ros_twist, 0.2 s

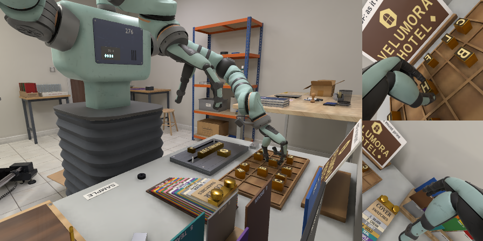R 467 -86 250, 0 0 -100, 100 0 0, 81, tips 13 -10 103, 18 89 104, 3 90 105. L 536 244 29, 0 0 -100, -100 0 0, 13, tips 12 -21 104, 13 -58 105, 5 -37 62. Base. Camera 713 -421 303, -64 74 -22, 76 65 0

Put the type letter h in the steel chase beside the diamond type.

right_twist: {linear: {x: 0.000, y: 0.000, z: 0.000}, angular: {x: 0.00, y: 0.00, z: 0.00}}
right_gripper: {position: 0.081}
right_thumb: {thumb_x: 0.000, thumb_y: 0.000, thumb_z: 0.000}
right_index: {index_x: 0.000, index_y: 0.000, index_z: 0.000}
right_middle: {middle_x: 0.000, middle_y: 0.000, middle_z: 0.000}
left_twist: {linear: {x: 0.000, y: 0.000, z: 0.000}, angular: {x: 0.00, y: 0.00, z: 0.00}}
left_gripper: {position: 0.000}
left_thumb: {thumb_x: 0.005, thumb_y: -0.037, thumb_z: -0.009}
left_index: {index_x: 0.008, index_y: 0.039, index_z: -0.009}
left_middle: {middle_x: 0.000, middle_y: 0.001, middle_z: -0.011}
cmd_vel: {linear: {x: 0.000, y: 0.000}, angular: {z: 0.00}}
